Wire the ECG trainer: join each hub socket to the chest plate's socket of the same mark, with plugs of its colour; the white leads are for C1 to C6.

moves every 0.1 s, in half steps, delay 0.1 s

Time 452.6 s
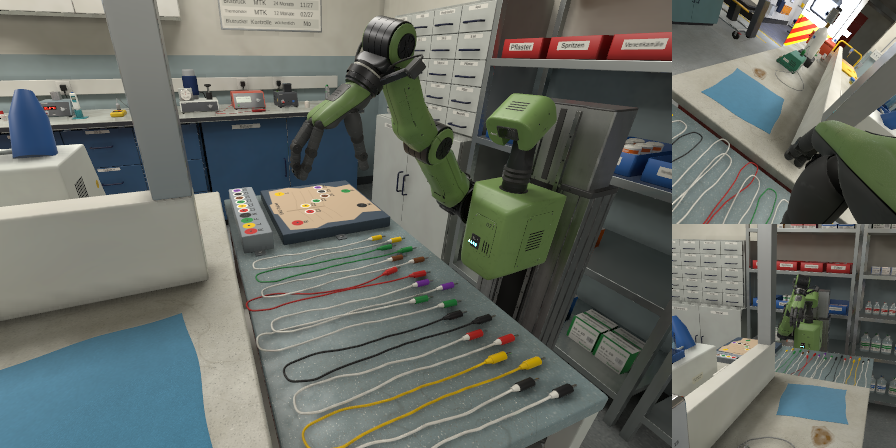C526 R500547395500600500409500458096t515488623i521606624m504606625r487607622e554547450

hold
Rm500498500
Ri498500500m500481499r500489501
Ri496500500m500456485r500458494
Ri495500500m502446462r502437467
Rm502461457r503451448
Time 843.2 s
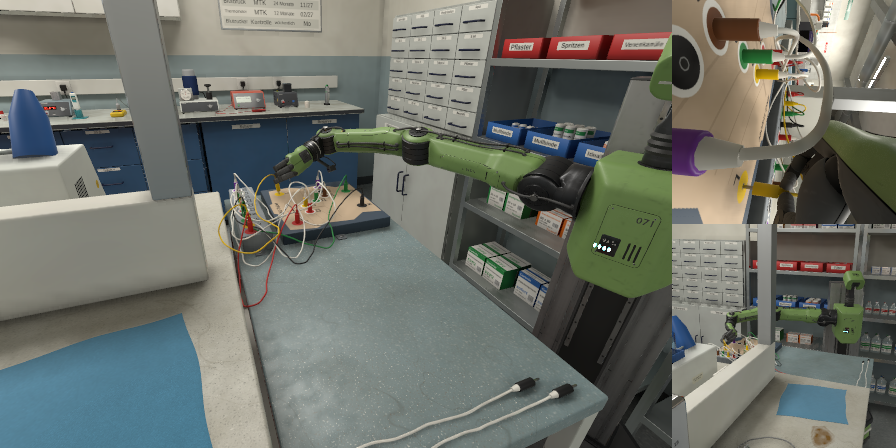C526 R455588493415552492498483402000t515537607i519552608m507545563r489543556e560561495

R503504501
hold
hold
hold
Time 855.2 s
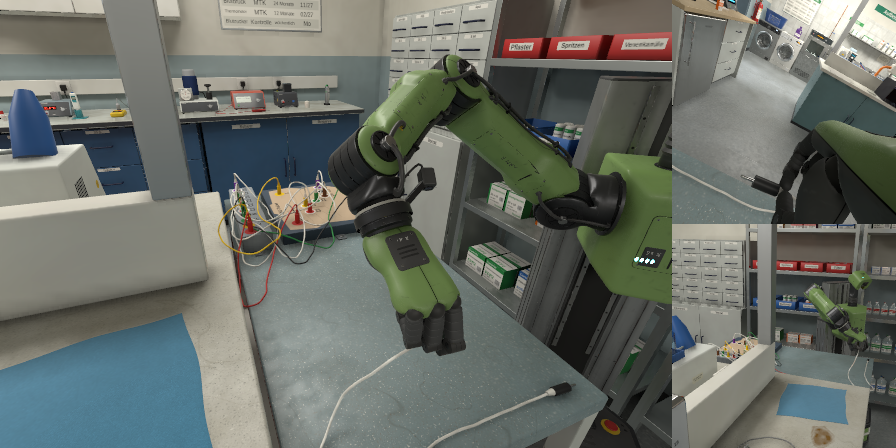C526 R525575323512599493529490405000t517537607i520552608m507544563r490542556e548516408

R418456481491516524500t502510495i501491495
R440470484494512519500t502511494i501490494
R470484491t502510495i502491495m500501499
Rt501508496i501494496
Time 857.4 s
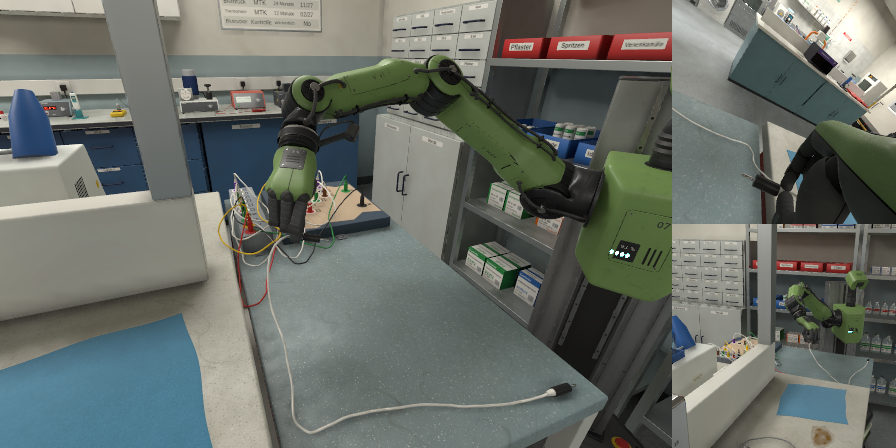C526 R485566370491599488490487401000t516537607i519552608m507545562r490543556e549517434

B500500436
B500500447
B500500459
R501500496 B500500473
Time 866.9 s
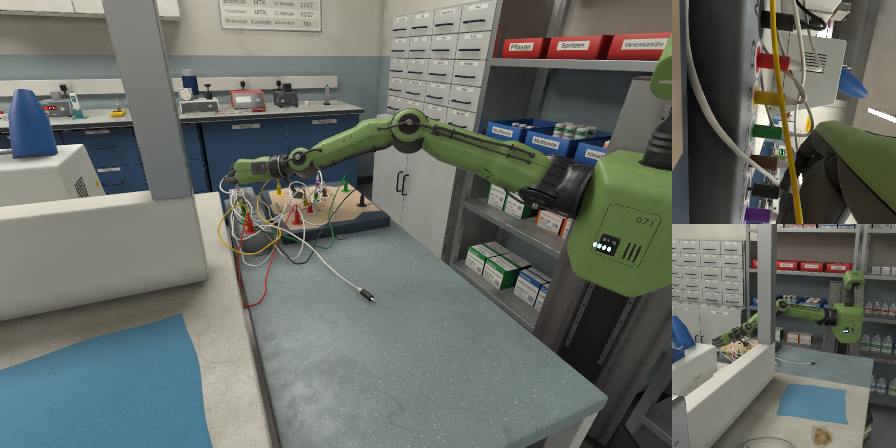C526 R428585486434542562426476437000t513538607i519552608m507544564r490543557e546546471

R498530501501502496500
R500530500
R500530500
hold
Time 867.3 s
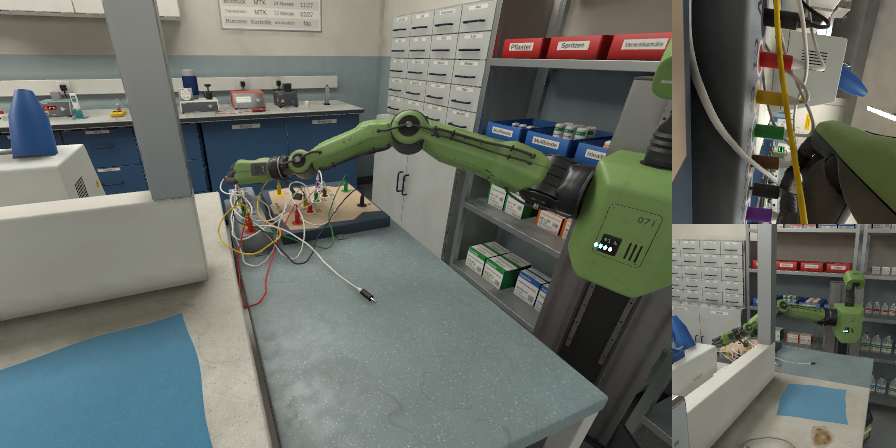C526 R428585486434541563425476438000t513538607i519553608m507544564r490543557e546547470

hold
R498532501
R498536501
R496536501501502496500
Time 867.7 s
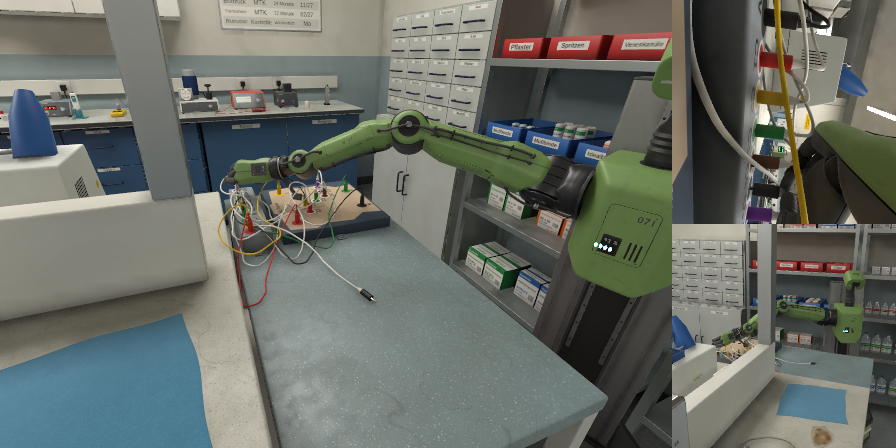C526 R428585486434541563425476438000t513538607i519553608m507544564r490543557e546547470

R498536501
hold
hold
R502518499501496496500m500501499r500500499
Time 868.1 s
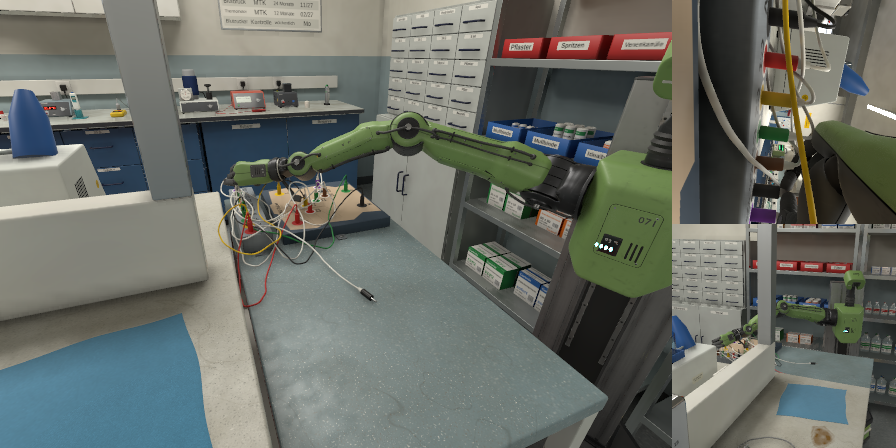C526 R427586486435541564425475439000t513538606i519553608m507544564r490543557e545548469

R502502499501494496500t506510494i502491494m500500502r500499501
R503498501t505501498i500501498m500497504r500498506
R504496499497498499500t504494501i499508500m500499509
R511490490485496501500t504493501i499509501r500499506
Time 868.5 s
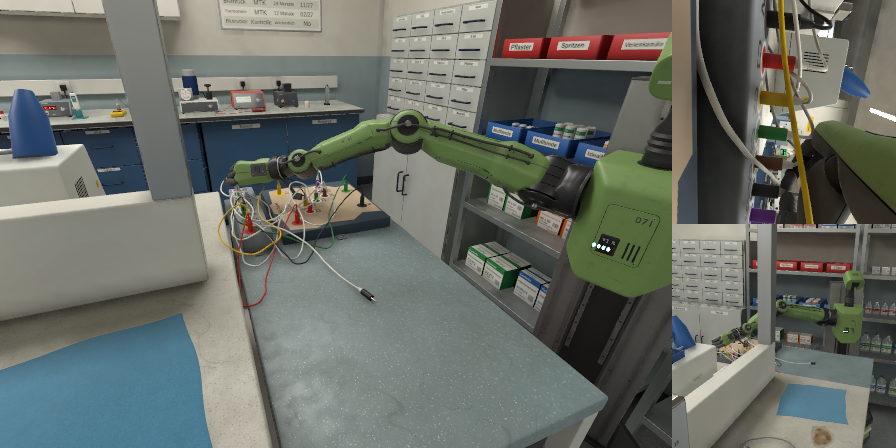C526 R428586486434543562426477437000t514538606i519553607m507544565r490542558e546546471

R521482481473494500500i499509501m500501505r500499505
R524478477467492502500t501498499i500504500
R522478478465492501500t500500499i500501500m499500502
R520480479462490500500i500499500
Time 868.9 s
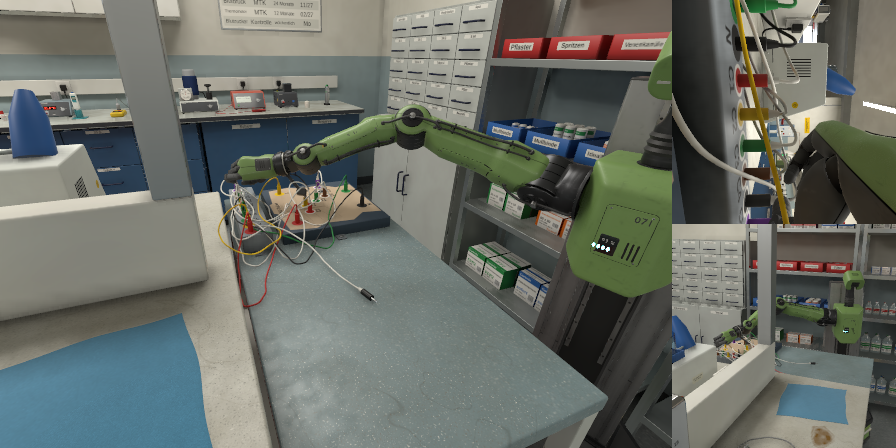C526 R431584482432551552428466439007t518531607i518563608m507544573r490540566e550544478

R518484479461488498500m500500501
R519486481463488497500i500499500
R518486479465486497500
R518486477465484495500
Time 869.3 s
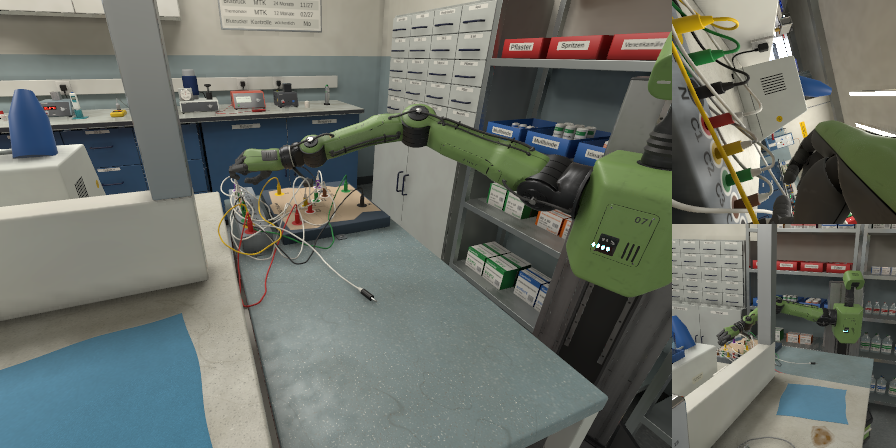C526 R435581477429563531433451445006t518532606i518563608m506543574r490540566e555545486

R519488475466482492500
R521488474468480492500
R522488472470478491500
R527488466474476490500
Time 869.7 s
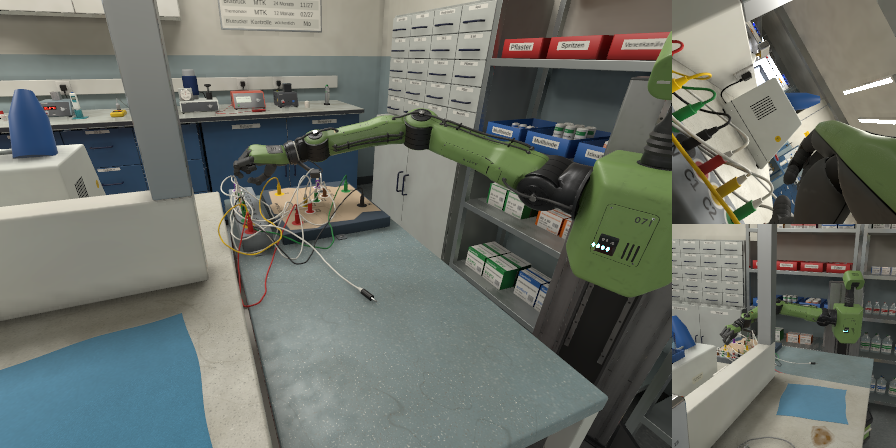C526 R438579472429570508436442450006t518532606i518562608m506543574r490540566e559549491

R529486461475474487500
R534484455476472485500
R539484452479472482500
R545482445482470478500
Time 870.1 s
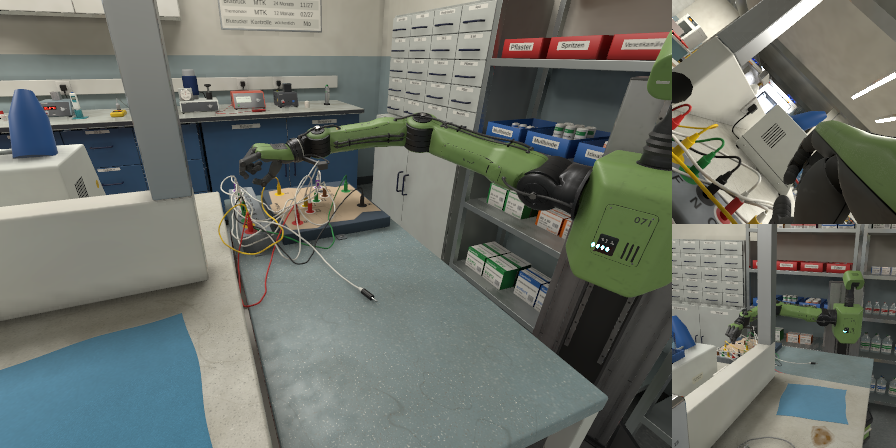C526 R444577462436574479442436451006t518532606i518562608m506543574r490540566e560551494

R550480440484470476500
R554482432487470473500
R556484427490472470500
R560486419494472468500
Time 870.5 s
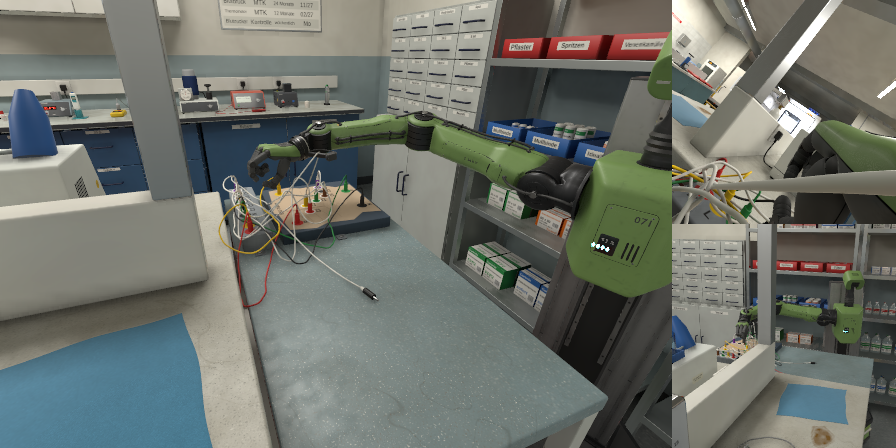C526 R454574448453577457444437447006t518532606i518562608m506543574r490540566e560549493

R564488414496474470500
R564488412501476470500
R566484411507480468500
R566478407513484468500t500501500
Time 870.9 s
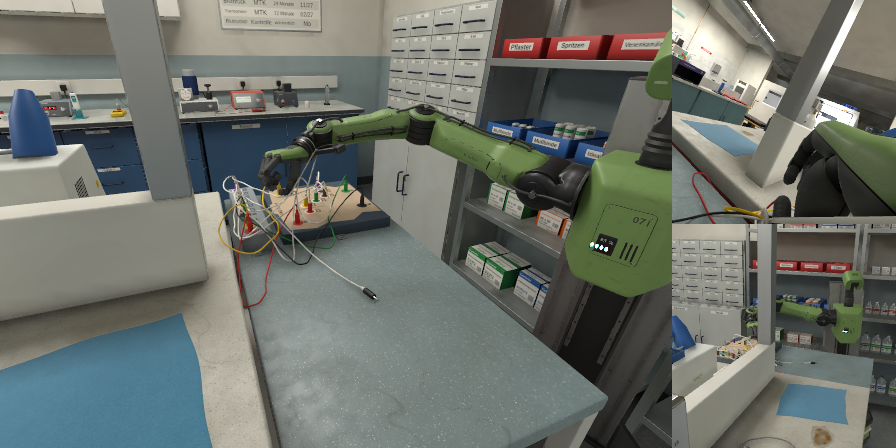C526 R468574431478581445444444440006t517531606i518562608m506543574r490540566e560545492

R570472397521490468500
R577466376532496469500t508501500
R590462351541502472500t514501500
R554472453506500506500t519501500 B500500500
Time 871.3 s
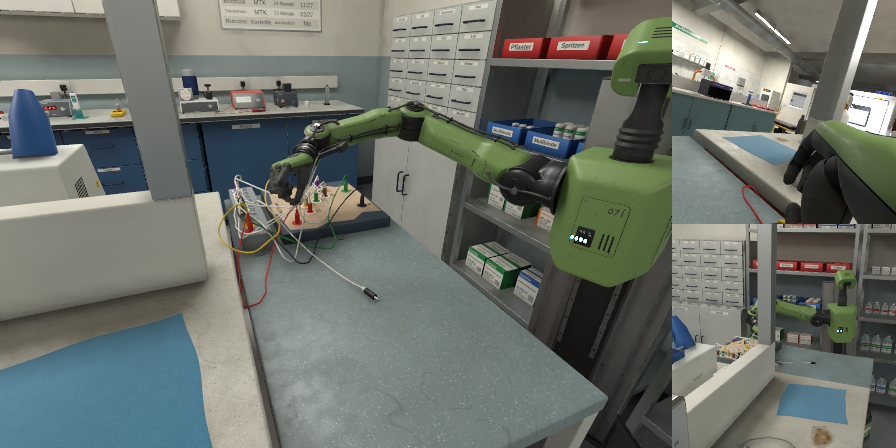C526 R477577422501579439444450434006t504531606i518562608m506543574r490540566e562538490

Rt523502499
R548476447t522502499
R555498436524504496500t516500499
R529504480t517502498
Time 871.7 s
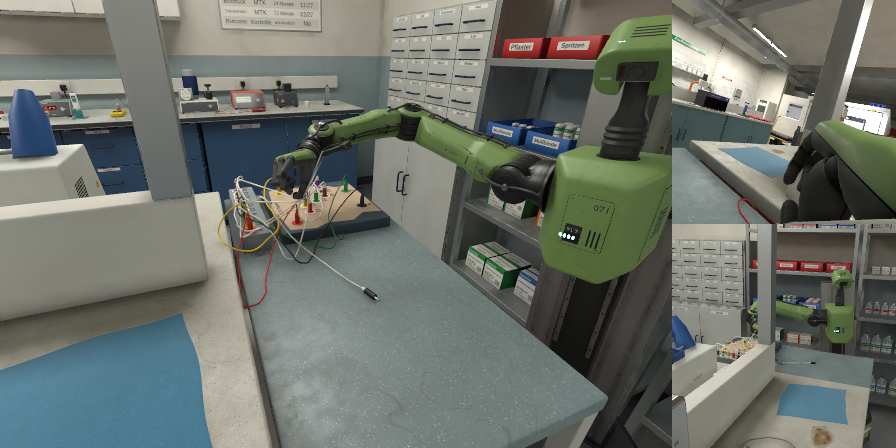C526 R481572418496575433450441437007t512531606i518562608m506543574r490540566e564542495

R501502535505506496500t499500500 B502500497
R460516547t493499501
R465520522t491499501
R478512509520514496500
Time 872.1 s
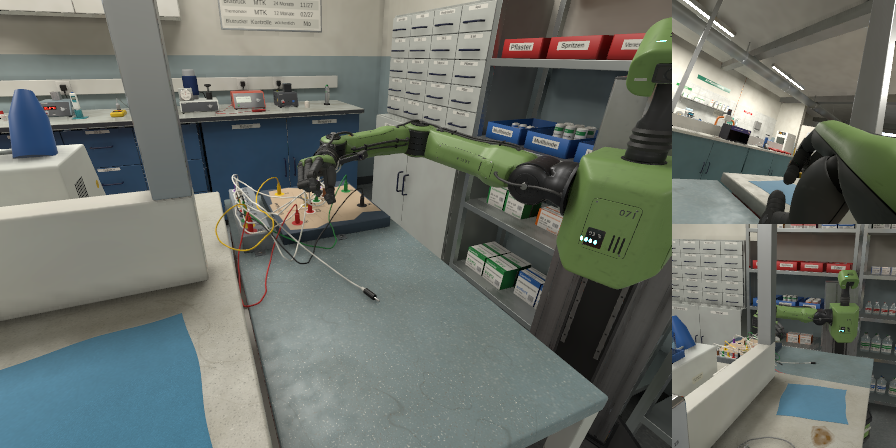C526 R492570415502566425460432439005t523532606i518562608m506543574r490540566e564554498

R480514521
hold
hold
R498498494
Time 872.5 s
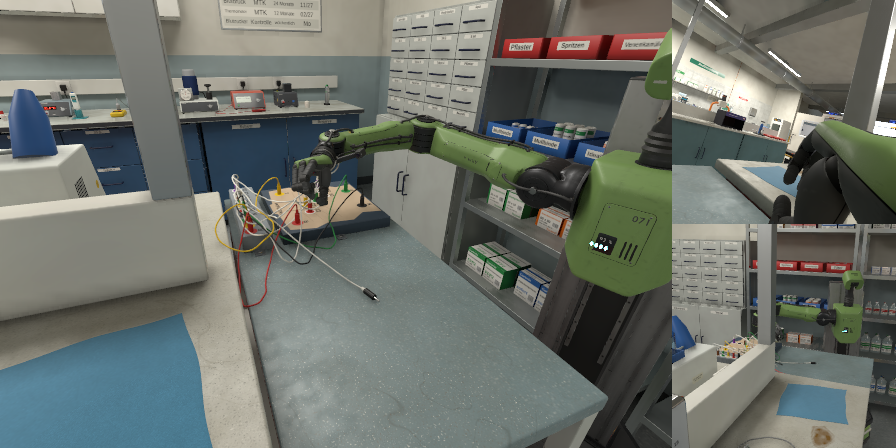C526 R489572416500570429456436437006t518532606i518562608m506543574r490540566e563552497

R500500494
hold
hold
hold
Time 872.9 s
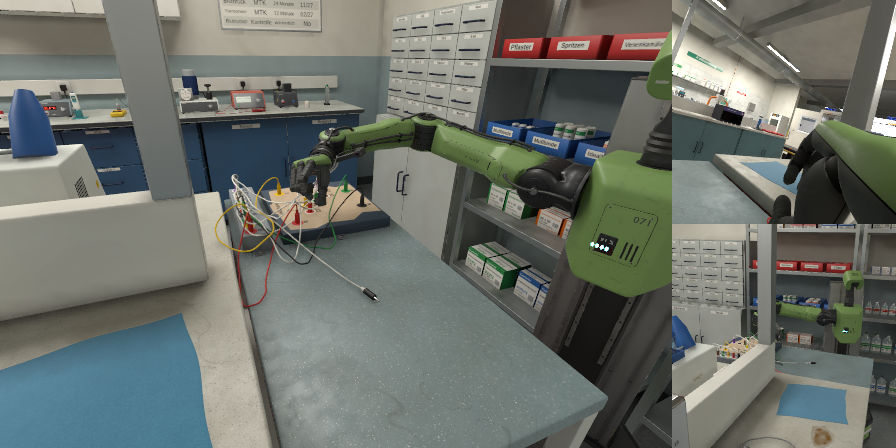C526 R489572416499572430455437436006t518532606i518562608m506543574r490540566e563551497

hold
hold
hold
hold
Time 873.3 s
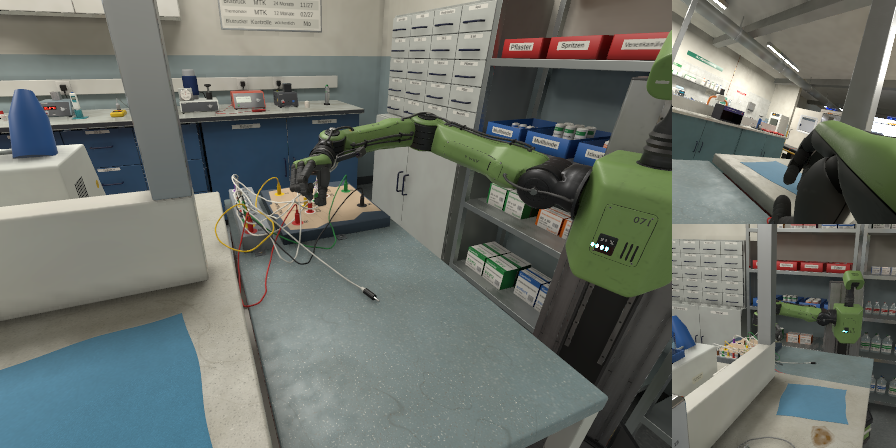C526 R489572416498572431455438436006t518532606i518562608m506543574r490540566e563551497

hold
R484496509502506506500
R468494517506514511500
R453492524507518516500
R448492527509522520500
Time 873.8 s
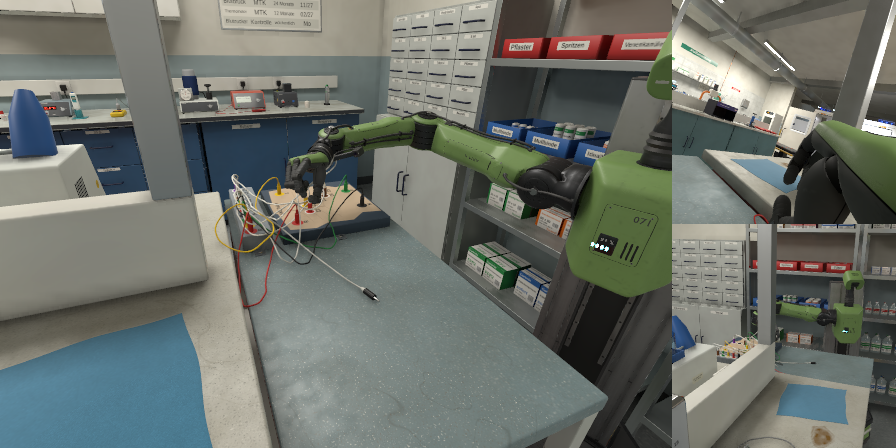C526 R484572418491573433454437437006t518532606i518562608m506543574r490540566e563550496

R443490531511524522500
R443490531514524523500
R445488533519522525500
R447490532521522525500
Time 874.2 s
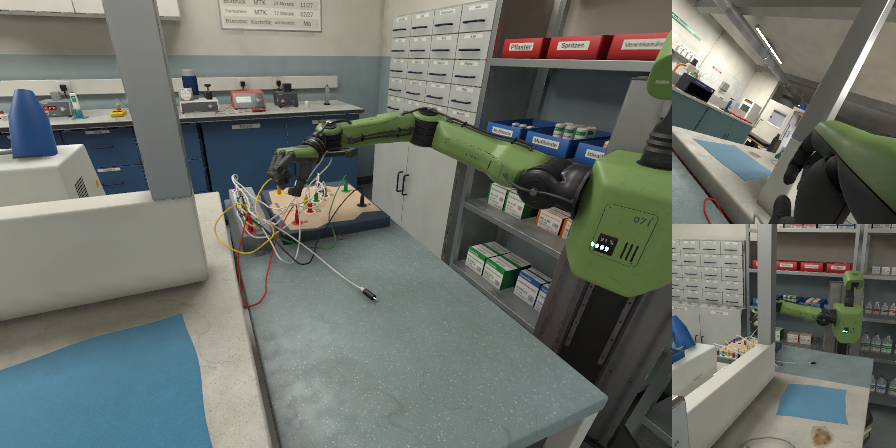C526 R471570425468575442455435439006t518532606i518562608m506543574r490540566e563548495

R448490534521522525500
R450492535523520524500
R453494536525518524500
R453494536528518522500
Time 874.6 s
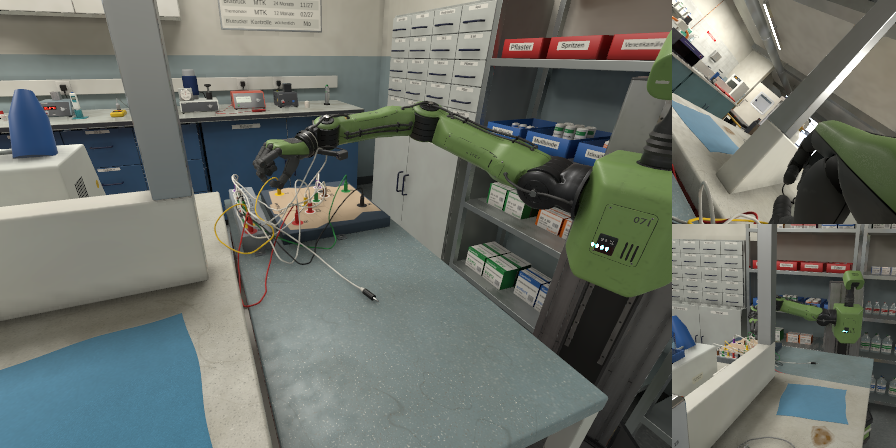C526 R460568433448576461457437436006t518532606i518562608m506543574r490540566e562543493

R455498538530518520500
R455498538530518520500
R458500539531516517500
R458502539532516515500
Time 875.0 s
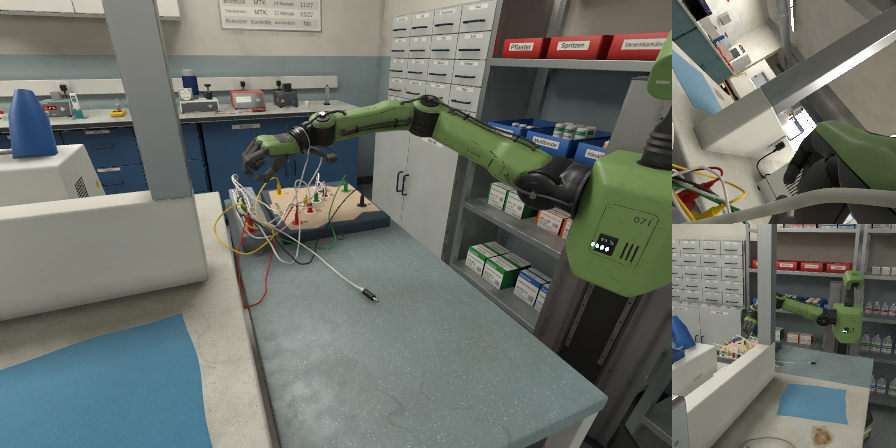C526 R450568442433573484457445428006t518532606i518562608m506543574r490540566e561539490

R460504538532514515500
R462506540534514514500
R461506542534514514500
R462506540535514512500
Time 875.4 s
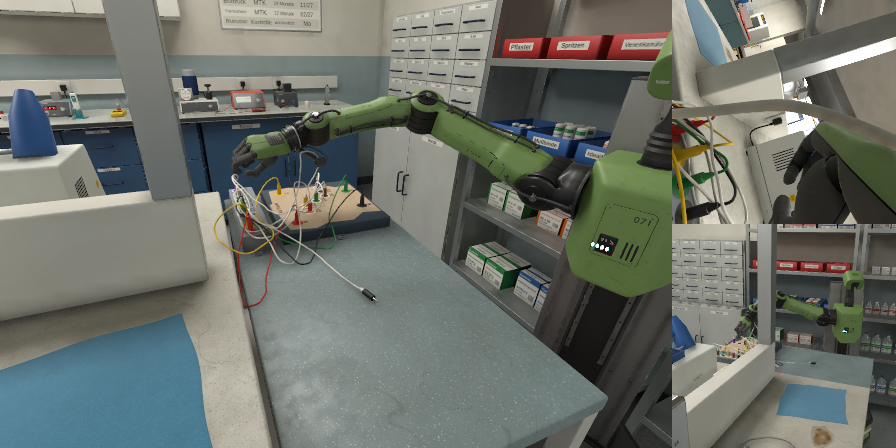C526 R441568452425566508454459421006t518532606i518562608m506543574r490540566e558536484

R464508537535512512500
R466508536537510509500
R466508536537510509500
R467508534537510509500
